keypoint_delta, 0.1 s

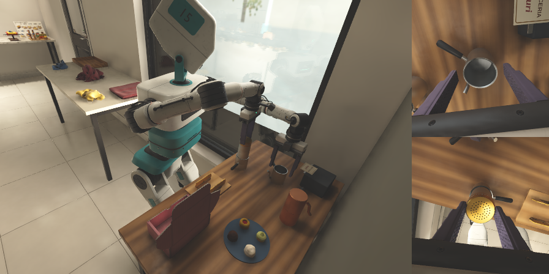R 232 536 835, 2 100 1, -60 2 -80, 56. L 405 636 742, -6 100 -6, 73 0 -68, 90. Base. Camera 715, 4 54 84, 100 -6 0

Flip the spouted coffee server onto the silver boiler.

R500522500494500492506500508 L500509500471500527529500473 B500500500
